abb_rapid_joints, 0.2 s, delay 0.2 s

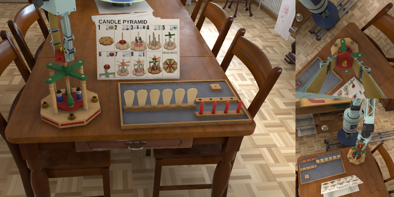R joints 13 23 107 -1 50 39, 697 -158 1036, 0 -1 -100, 78 62 -1, 65. Torso joints 33. Base. Camera -358 -345 1544, 82 -11 -57, -11 -99 4
MoveAbsJ [13.1,23.1,106.8,-0.5,50.2,38.8], vmax, fine, tool0;
g_MoveTo 64.9;
Set_torso [33.5];
Set_base [0.0,0.0,0.0];

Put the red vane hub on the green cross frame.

MoveAbsJ [13.1,23.9,107.9,-0.6,48.1,38.9], vmax, fine, tool0;
g_MoveTo 54.2;
